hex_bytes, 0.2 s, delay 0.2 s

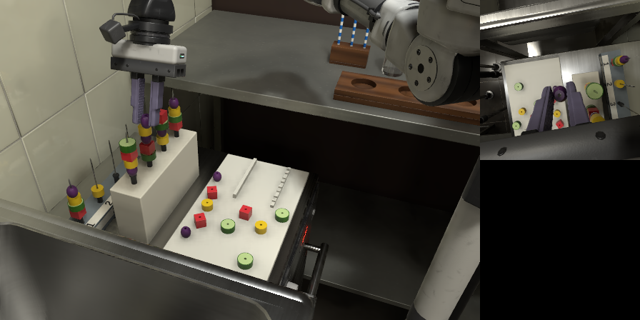R -152 366 615, -10 93 -36, -96 1 28, 19. Base. Camera 664, 1 59 81, 100 -1 0

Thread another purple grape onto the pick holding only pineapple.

784A4185179880B90BDAA800800800
